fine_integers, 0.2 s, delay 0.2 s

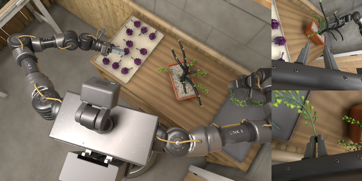R 481 -545 896, 9 24 -97, -40 90 19, 7. L 487 106 979, 12 -93 -34, -61 -34 72, 36. Base. Camera 15 -151 1983, 26 11 -96, 28 -96 -4
48095,-54508,89596,-5893,29218,3342,694,48662,10627,97924,18732,-5590,5565,3557,0,0,0

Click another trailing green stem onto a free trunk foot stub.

48862,-46458,97001,-2142,28760,5229,0,48668,10629,97926,18737,-5588,5568,3557,1,1,3
